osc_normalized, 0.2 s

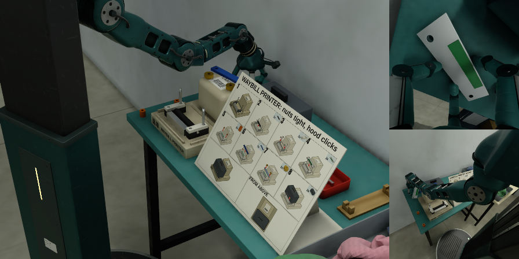R 670 -99 15, 0 -1 -100, -93 37 0, 54, tips 0 -32 150, 37 21 152, -27 16 150. Base. Camera -842 -956 994, 68 49 -55, 59 -81 0

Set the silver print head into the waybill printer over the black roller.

[-0.003, -0.002, 0.028, 0.000, 0.000, 0.000, 0.48, 0.000, 0.000, 0.000, 0.000, 0.000, 0.000, 0.000, 0.000, 0.000, 0.000, 0.000, 0.000]
